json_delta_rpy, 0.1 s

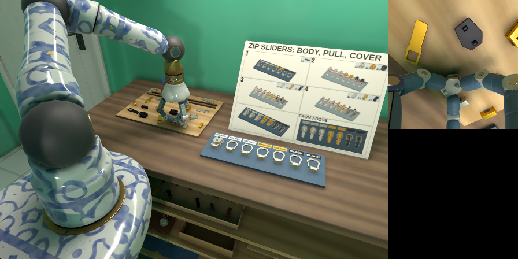R 497 6 21, 0 0 -100, 38 -93 0, 22, tips 0 -20 132, 16 9 132, -17 10 132. Base. Camera -166 -344 496, 76 33 -57, 39 -92 -2

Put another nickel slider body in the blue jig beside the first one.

{"arm": {"position": {"x": -1.8, "y": -5.4, "z": 9.2}, "grip": 0.05}}
